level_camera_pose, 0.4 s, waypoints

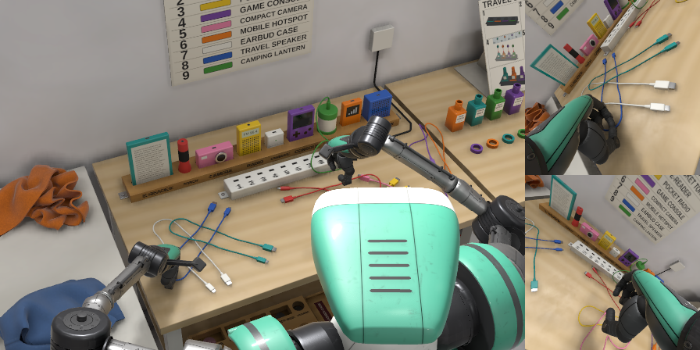R 181 1140 1252, 0 100 -1, -39 1 92, 13, tips 17 28 107, 17 67 108, 6 44 74, -10 40 66, -22 40 59. L -203 1323 1087, 0 100 0, -11 0 -99, 0, tips 18 -39 107, 20 -52 108, 6 -45 63, -10 -43 56, -22 -42 51. Base. Camera 1324, 0 67 74, 100 -1 0
R545785563500600499461501592013t500500500i500500500m500500500r500500500l500500500 L449831522500600500489500401000t500500500i500500500m500500500r500500500l500500500 B500500500

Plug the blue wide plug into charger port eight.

L450815523500600500489500401000t502486491i502512492
